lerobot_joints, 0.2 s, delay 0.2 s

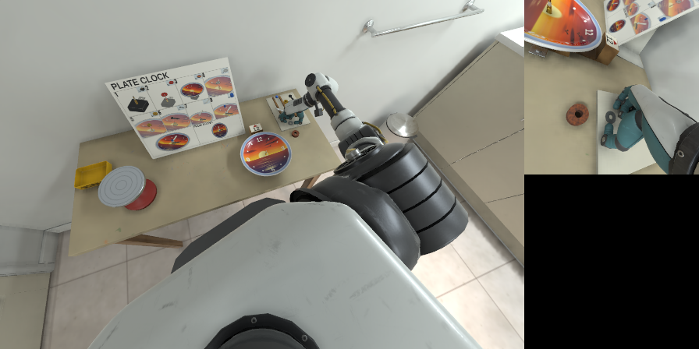R joints 16 45 68 77 -74 -68, 436 -481 844, 0 0 -100, 68 74 0, 18, tips 17 24 106, 17 71 107, 6 43 74, -10 40 66, -22 39 59. Torso joints 424. Base. Head -35 65. Camera 43 -40 1505, 34 -24 -91, -57 -82 0
{"j1.pos": 16.0, "j2.pos": 44.9, "j3.pos": 67.8, "j4.pos": 76.7, "j5.pos": -73.6, "j6.pos": -68.2, "grip.pos": 19, "thumb_x.pos": 17.1, "thumb_y.pos": 23.9, "thumb_z.pos": 106.2, "index_x.pos": 16.8, "index_y.pos": 71.0, "index_z.pos": 107.1, "middle_x.pos": 6.1, "middle_y.pos": 43.4, "middle_z.pos": 74.4, "ring_x.pos": -9.8, "ring_y.pos": 40.0, "ring_z.pos": 66.3, "little_x.pos": -21.5, "little_y.pos": 39.2, "little_z.pos": 59.5, "t1.pos": 424.3, "forward.pos": 0.0, "left.pos": 0.0, "turn_left.pos": 0.0, "pan.pos": -35.0, "tilt.pos": 64.9}

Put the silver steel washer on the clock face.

{"j1.pos": 16.0, "j2.pos": 44.8, "j3.pos": 67.7, "j4.pos": 76.5, "j5.pos": -73.6, "j6.pos": -68.2, "grip.pos": 11, "thumb_x.pos": 17.1, "thumb_y.pos": 28.3, "thumb_z.pos": 106.2, "index_x.pos": 17.1, "index_y.pos": 65.0, "index_z.pos": 108.1, "middle_x.pos": 6.0, "middle_y.pos": 43.4, "middle_z.pos": 74.5, "ring_x.pos": -9.9, "ring_y.pos": 40.0, "ring_z.pos": 66.4, "little_x.pos": -21.3, "little_y.pos": 39.2, "little_z.pos": 59.5, "t1.pos": 424.3, "forward.pos": 0.0, "left.pos": -0.1, "turn_left.pos": 0.0, "pan.pos": -34.8, "tilt.pos": 64.8}
